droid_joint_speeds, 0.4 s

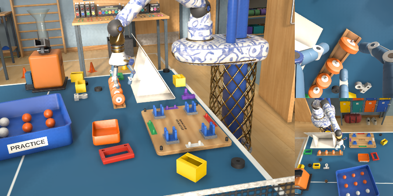R joints -38 59 -8 68 8 54 26, 546 325 115, -1 0 -100, 100 5 -1, 62, tips 0 -39 147, 34 19 147, -34 19 146. Torso joints 591. Base. Camera 620 1656 566, -13 -92 -37, -99 16 -5

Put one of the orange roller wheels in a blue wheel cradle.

[0.05, 0.06, -0.01, -0.07, 0.01, 0.00, 0.00, 0.56, 0.000, 0.000, 0.000, 0.000, 0.000, 0.000, 0.000, 0.000, 0.000, 0.000, 0.000, 0.000, 0.000]
